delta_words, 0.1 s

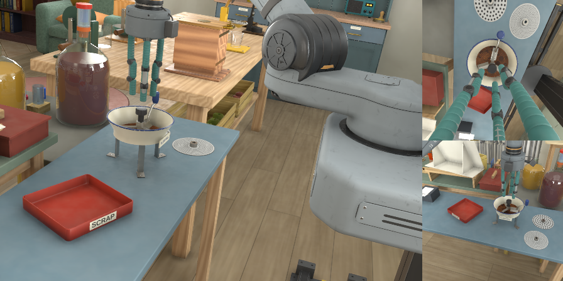R -122 359 1094, 0 100 0, 78 0 63, 41. Camera 550, 5 39 92, 99 -12 0

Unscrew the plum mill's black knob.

R down 1 tipaway 0
